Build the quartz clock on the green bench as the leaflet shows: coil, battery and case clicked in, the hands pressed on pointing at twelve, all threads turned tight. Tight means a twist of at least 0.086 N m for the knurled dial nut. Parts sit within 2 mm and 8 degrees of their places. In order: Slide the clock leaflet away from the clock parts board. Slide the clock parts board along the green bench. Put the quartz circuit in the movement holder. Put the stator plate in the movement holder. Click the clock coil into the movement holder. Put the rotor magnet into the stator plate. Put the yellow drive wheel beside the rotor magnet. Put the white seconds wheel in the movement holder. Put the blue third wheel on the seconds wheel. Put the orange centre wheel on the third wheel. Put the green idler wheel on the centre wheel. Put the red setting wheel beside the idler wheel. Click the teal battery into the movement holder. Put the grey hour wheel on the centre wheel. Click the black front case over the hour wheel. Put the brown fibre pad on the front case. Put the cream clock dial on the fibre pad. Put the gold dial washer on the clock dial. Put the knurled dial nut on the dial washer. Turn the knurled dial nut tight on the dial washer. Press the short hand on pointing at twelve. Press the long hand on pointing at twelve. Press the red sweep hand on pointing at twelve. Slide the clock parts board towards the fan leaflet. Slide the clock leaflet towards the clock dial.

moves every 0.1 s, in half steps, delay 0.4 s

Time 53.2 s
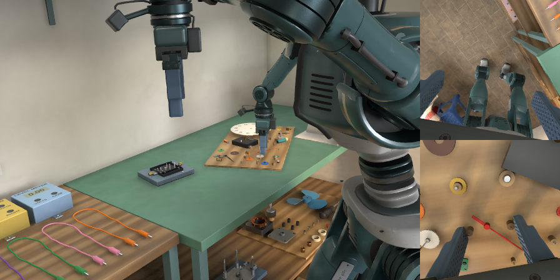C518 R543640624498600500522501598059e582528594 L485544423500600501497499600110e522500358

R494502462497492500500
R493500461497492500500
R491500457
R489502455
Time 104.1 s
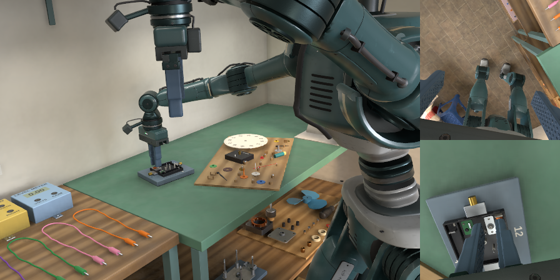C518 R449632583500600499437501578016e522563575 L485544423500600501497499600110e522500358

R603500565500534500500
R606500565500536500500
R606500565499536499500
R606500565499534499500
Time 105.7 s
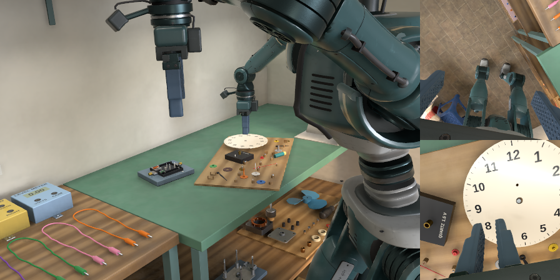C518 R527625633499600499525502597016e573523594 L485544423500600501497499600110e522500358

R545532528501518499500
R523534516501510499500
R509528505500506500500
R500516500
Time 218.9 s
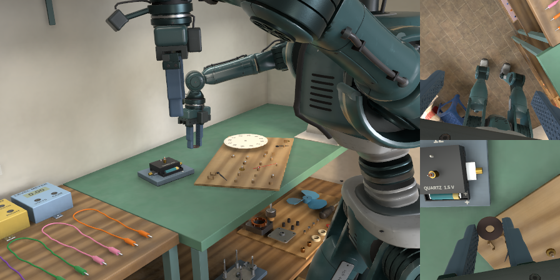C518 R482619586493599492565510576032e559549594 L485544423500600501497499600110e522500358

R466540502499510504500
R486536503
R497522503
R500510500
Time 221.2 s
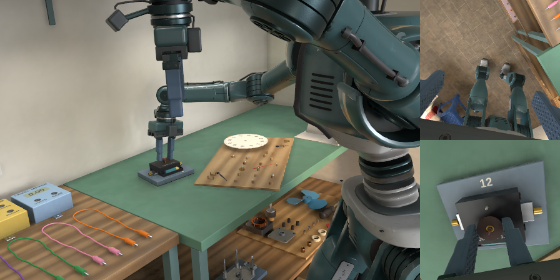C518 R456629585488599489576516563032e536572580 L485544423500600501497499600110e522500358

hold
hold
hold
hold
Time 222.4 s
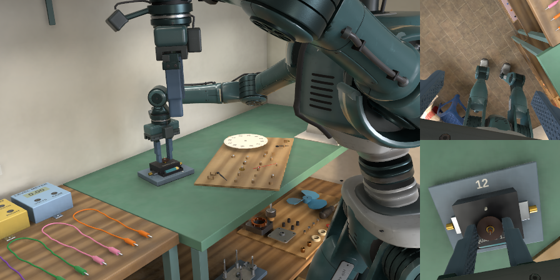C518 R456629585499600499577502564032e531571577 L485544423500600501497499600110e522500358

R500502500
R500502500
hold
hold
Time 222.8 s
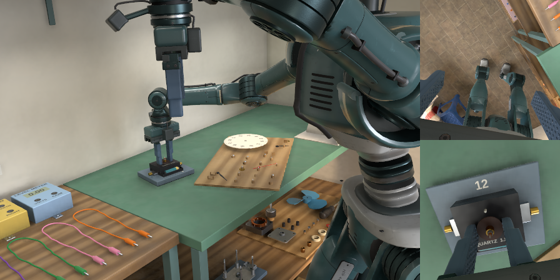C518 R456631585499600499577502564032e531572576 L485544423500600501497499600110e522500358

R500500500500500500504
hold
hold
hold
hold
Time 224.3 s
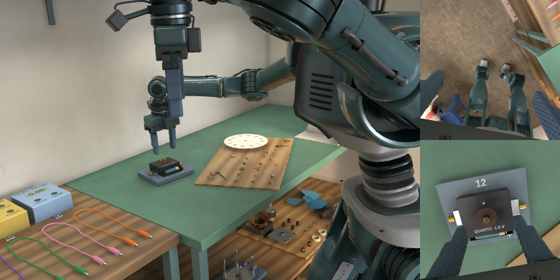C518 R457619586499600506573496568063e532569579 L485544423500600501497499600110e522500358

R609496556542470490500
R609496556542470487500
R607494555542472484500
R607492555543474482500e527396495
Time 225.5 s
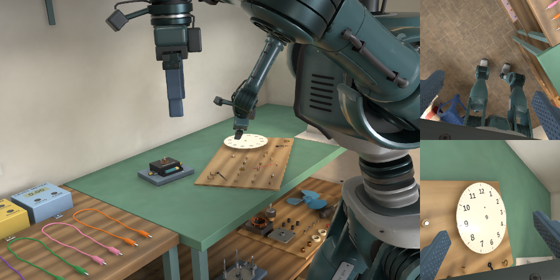C518 R523611620492556583511418556105e564517593 L485544423500600501497499600110e522500358

R503530500506498497500
R500516500
hold
hold
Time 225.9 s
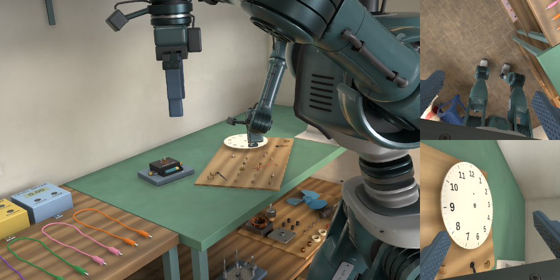C518 R531620624492539592498408539105e563530595 L485544423500600501497499600110e522500358

hold
hold
R497506506
R495512514
R495514517
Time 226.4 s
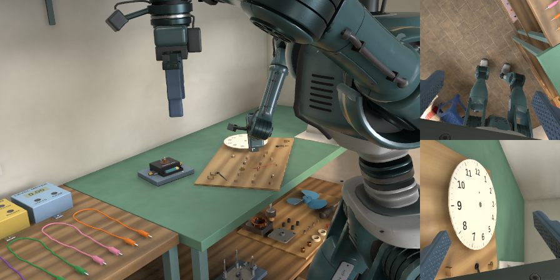C518 R531623625491538592497407538105e563536596 L485544423500600501497499600110e522500358

R498512514
R499508510
R499504510
R498502514
R498502517
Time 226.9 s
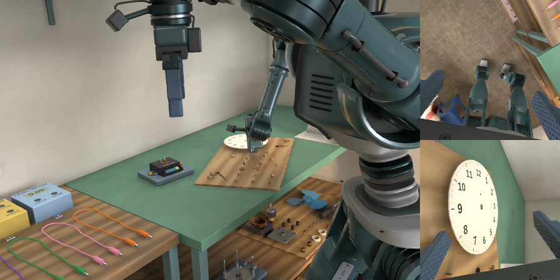C518 R530625627491538592497408538105e563537596 L485544423500600501497499600110e522500358

R499500516
R499500510
hold
R500500500
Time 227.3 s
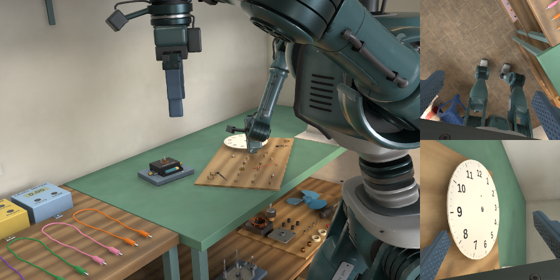C518 R530626629491538592497408538105e563538596 L485544423500600501497499600110e522500358

R500500500500500500460
R500500500500500500460
R500500500500500500460
R500500500500500500460
R500500500500500500460
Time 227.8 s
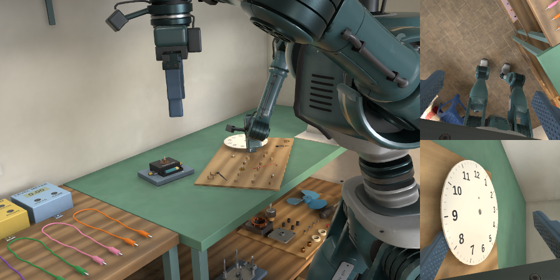C518 R530627632491538592497408538105e563538596 L485544423500600501497499600110e522500358

R500500500500500500460
R500500500500500500460
R500500500500500500460
R500500500500500500460
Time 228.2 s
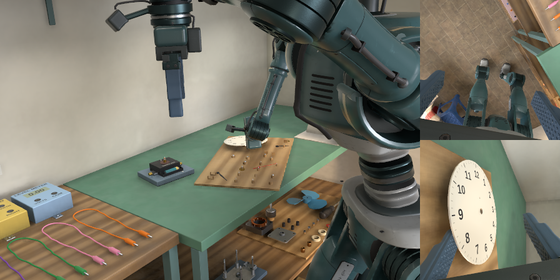C518 R530627632491538592497408538077e563538596 L485544423500600501497499600110e522500358

R500500500500500500460
hold
hold
hold
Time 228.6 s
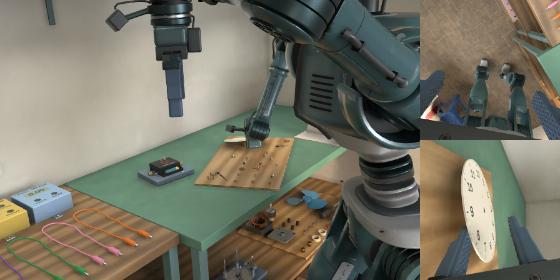C518 R530627632491538592497408538041e563538596 L485544423500600501497499600110e522500358

hold
hold
hold
R500484500
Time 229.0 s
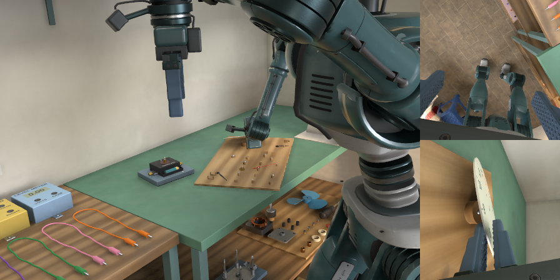C518 R530627632491538592497408538010e563538596 L485544423500600501497499600110e522500358

R500468500
R499454499
R494442495501496501500
R479436481504492501500
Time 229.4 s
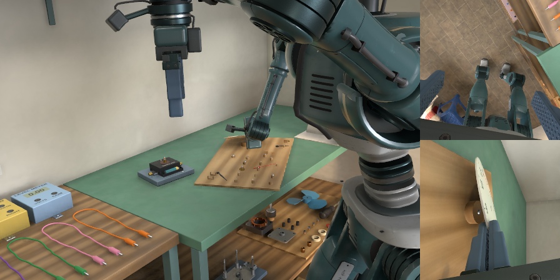C518 R530627632491538592497408538001e563538596 L485544423500600501497499600110e522500358

R462440465504490501500
R441460446506488503500
R425482431507488504500
R417496422506488503500
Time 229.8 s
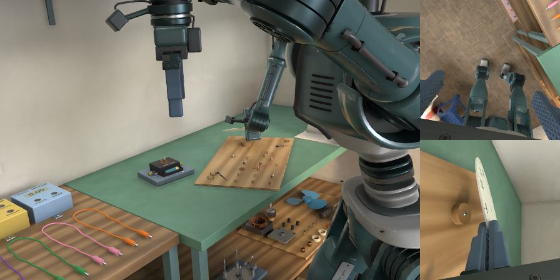C518 R529617631490538592497407538001e563528595 L485544423500600501497499600110e522500358

R416498420506486503500
R416500420509484502500
R416500420509486502500
R418498420506486503500
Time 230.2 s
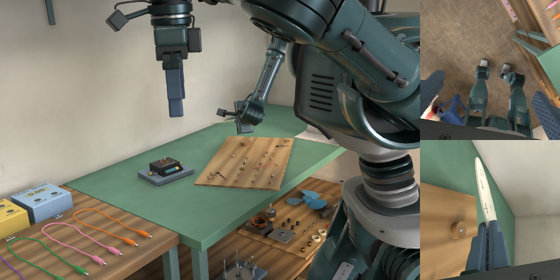C518 R517608620481534592496406534001e563528595 L485544423500600501497499600110e522500358

R418498420506486503500
R416498420509486502500
R416500420509484502500e450580457
R418502420507484501500
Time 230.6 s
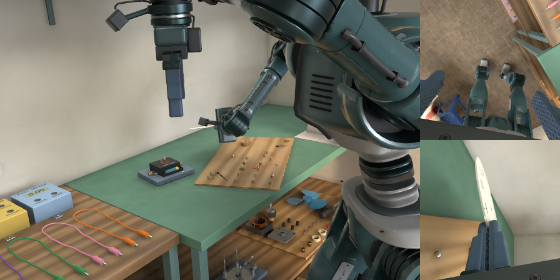C518 R499608603472529591494404529001e561550594 L485544423500600501497499600110e522500358

R423506424506486503500
R438526438506488503500
R454544455504488501500
R473554476504490501500
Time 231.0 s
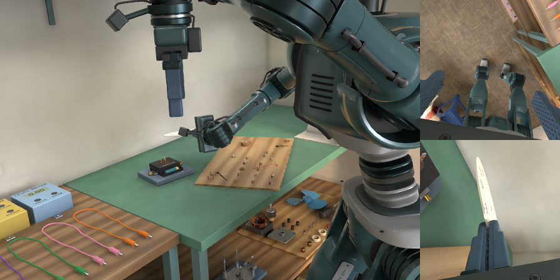C518 R481607585462524589493403523001e553571586 L485544423500600501497499600110e522500358

R488552489504492501500
R497542497
R500528500
R501514501
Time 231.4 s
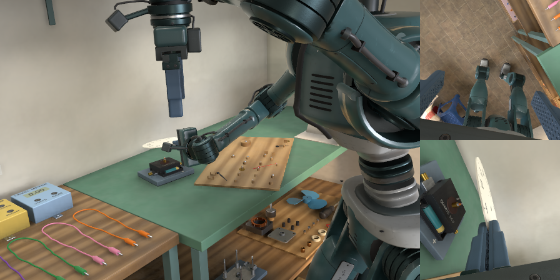C518 R467612572454520586492402518001e544583576 L485544423500600501497499600110e522500358

hold
hold
R500504500
R500508500
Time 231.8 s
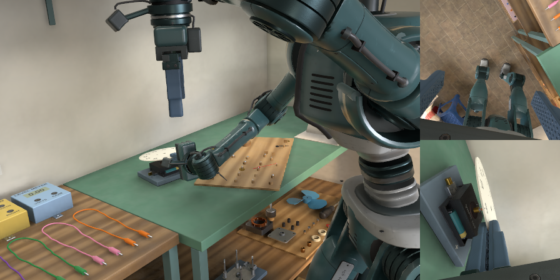C518 R465621570451518585492402516001e543586573 L485544423500600501497499600110e522500358

R501510499
R501510499
R500508500
R499506501
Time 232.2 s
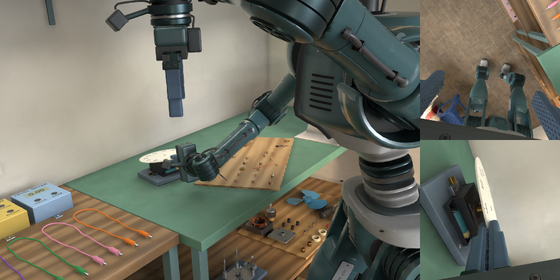C518 R465622570451518585492402516001e544587573 L485544423500600501497499600110e522500358

R499504501
R500504503
hold
R499502501
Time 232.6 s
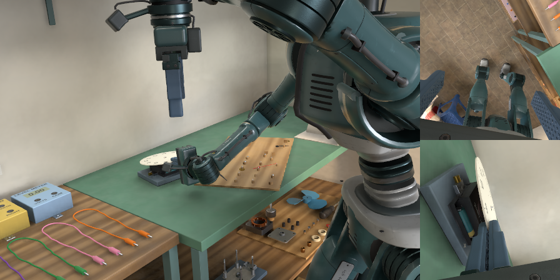C518 R465624570451518585492402516001e544587572 L485544423500600501497499600110e522500358

R500502500
hold
R501502499
hold
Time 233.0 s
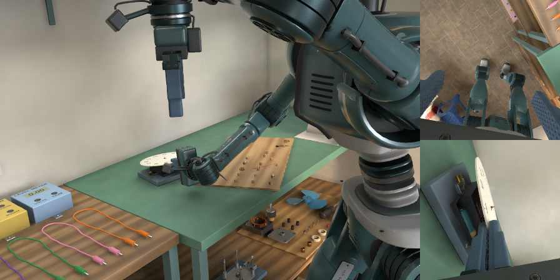C518 R465625571451518585492402516001e544588572 L485544423500600501497499600110e522500358

R501502496
hold
R503504497501500501500
R501506499503500503500
R501506499506502503500
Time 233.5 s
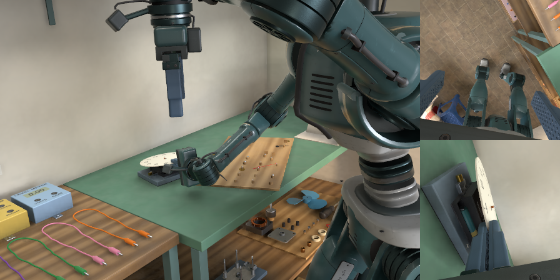C518 R465626571451518585492402516001e544588571 L485544423500600501497499600110e522500358

R500506500506502503500
R500506500
R501506501501500501500
hold
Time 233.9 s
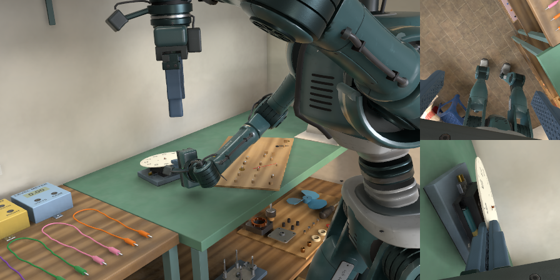C518 R465626570450516585493401515001e544589571 L485544423500600501497499600110e522500358

hold
hold
R499498501496500496500
R499494501494500495500
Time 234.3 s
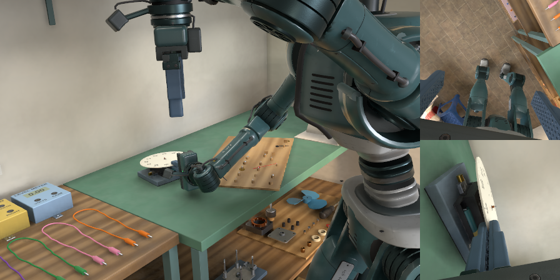C518 R465627570451512586495401511001e543590569 L485544423500600501497499600110e522500358

R499488501491500495500
R499486501491500495500
R500488500494500497500
R500490500
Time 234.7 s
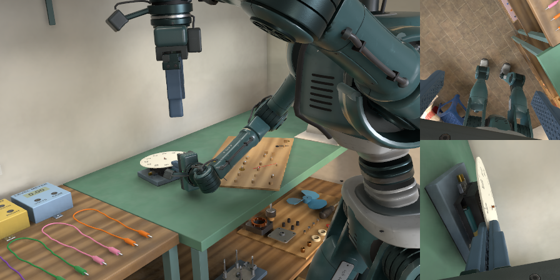C518 R465627570451512586495401511001e543590570 L485544423500600501497499600110e522500358

hold
hold
hold
R499502499
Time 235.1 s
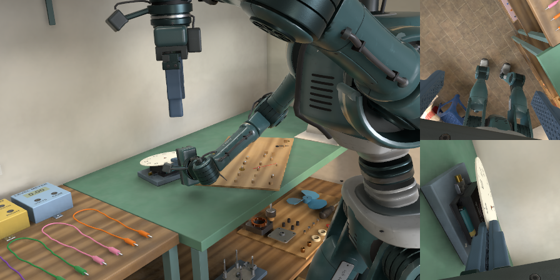C518 R465625570451519585491402517001e544588572 L485544423500600501497499600110e522500358

R497506500
R497506500
R499504501
hold
R500502500
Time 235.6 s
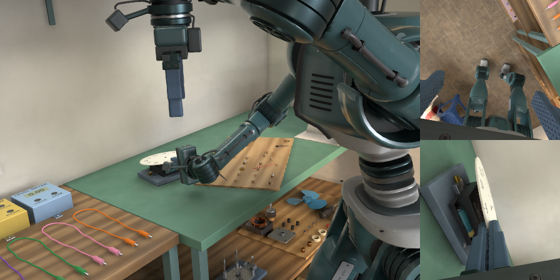C518 R465624570451519585492402517001e544588572 L485544423500600501497499600110e522500358

R500502500
R500502500
R501502499
R503502497
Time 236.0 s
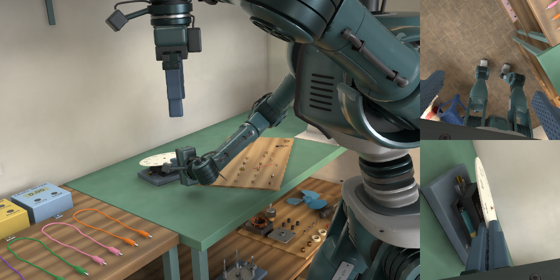C518 R465625571451519585492402517001e544588571 L485544423500600501497499600110e522500358

hold
R503502494
R503504494503500503500
R503506494506500503500e493502493
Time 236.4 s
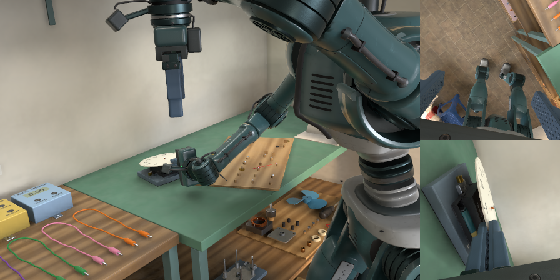C518 R465626571451519585492402517001e544588571 L485544423500600501497499600110e522500358

R503506494506500503500
R501506496506500503500
R503506497
R501504499501500501500
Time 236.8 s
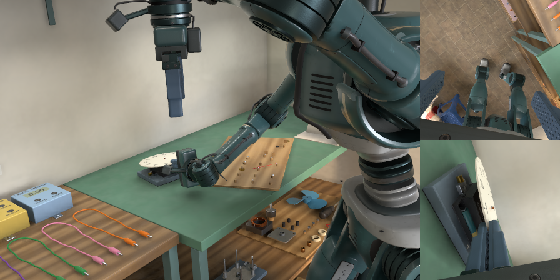C518 R465626571451516585493401515001e544589571 L485544423500600501497499600110e522500358

R501504499
hold
hold
hold
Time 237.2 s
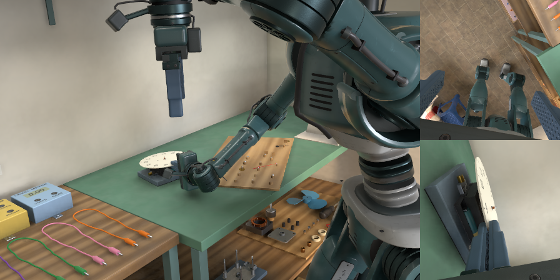C518 R465627570450513586495401511001e543589570 L485544423500600501497499600110e522500358

R501504499501500501500
R501508496504500501500
hold
hold
hold
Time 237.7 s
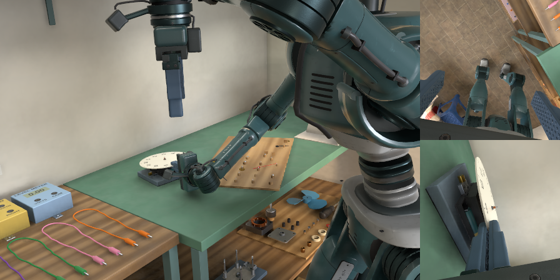C518 R465628570450512586495401511001e543589569 L485544423500600501497499600110e522500358

R500500500500500500500
hold
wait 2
R500500500500500500531
hold
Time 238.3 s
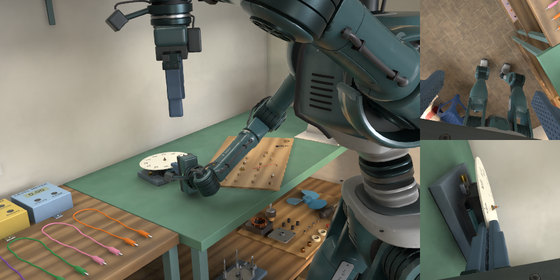C518 R465629570450510586496400509001e542590568 L485544423500600501497499600110e522500358

hold
hold
hold
hold
R503498497
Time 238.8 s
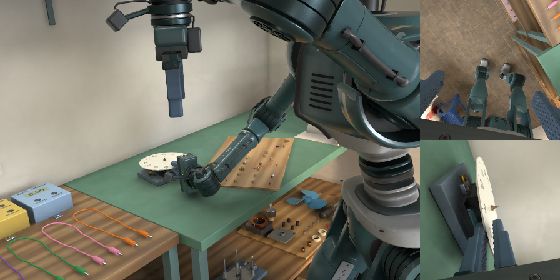C518 R465629570450510586496400509014e542590568 L485544423500600501497499600110e522500358

R507500490
R509500484
R512500478
R513498474496498499500
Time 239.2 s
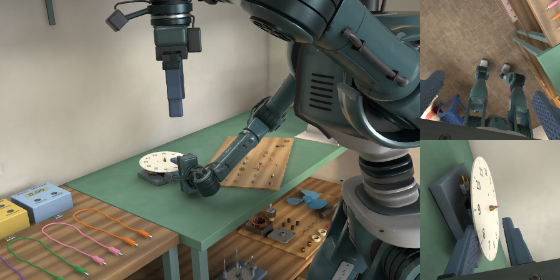C518 R465629570450510586496400509032e542590568 L485544423500600501497499600110e522500358

R513492471491490495500
R511486473487484491500
R513480471480480487500
R511476470475480483500
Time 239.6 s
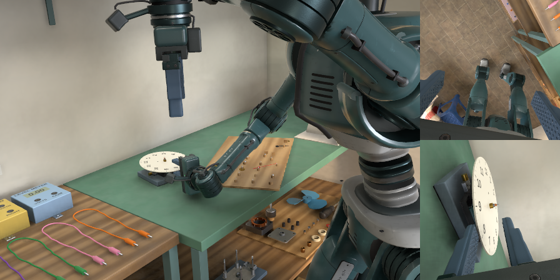C518 R467629567450510586496400509032e543591568 L485544423500600501497499600110e522500358

R510470471475480480500
R507470477478480480500
R505474483479482481500
R502482489485484487500
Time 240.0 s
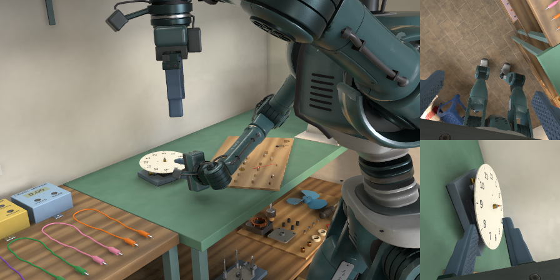C518 R470626561442522579488402519032e546588572 L485544423500600501497499600110e522500358

R501492496493490493500
hold
R500500500
hold
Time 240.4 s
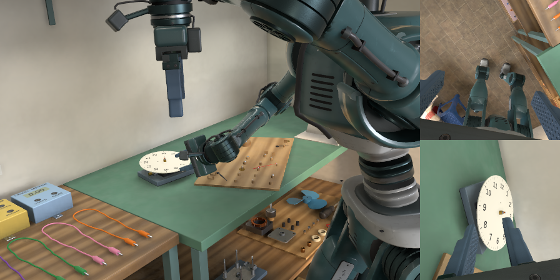C518 R472619555437544564470410532032e549579580 L485544423500600501497499600110e522500358

R500496500499502499538
R499486504491508498500
R495478512481512497500
R488476525473518494500
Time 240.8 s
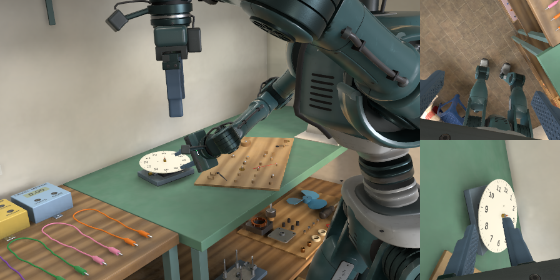C518 R472618555435548559466412533032e550576582 L485544423500600501497499600110e522500358

R482480538466522490500
R474492549458526486500
R470502557455526484500
R470506559454526482500e492470512
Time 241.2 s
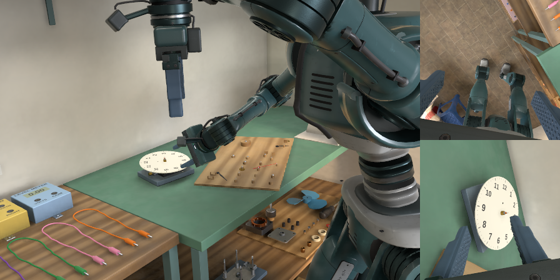C518 R471616556439553559466415541051e549575583 L485544423500600501497499600110e522500358

R471506558454526479500e485478505
R470504557455526475500
R470508554456522474500
R473516551456520474500
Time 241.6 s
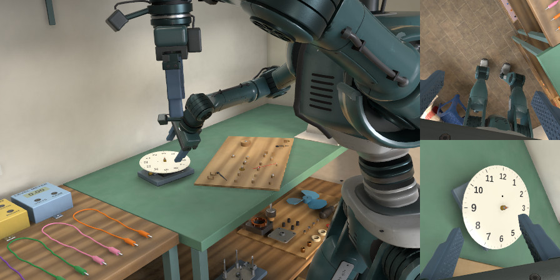C518 R465614567458577548470439573070e549569586 L485544423500600501497499600110e522500358

R478524545459518474500
R486534528465514476500
R492538515475510480500
R499532504485506487500
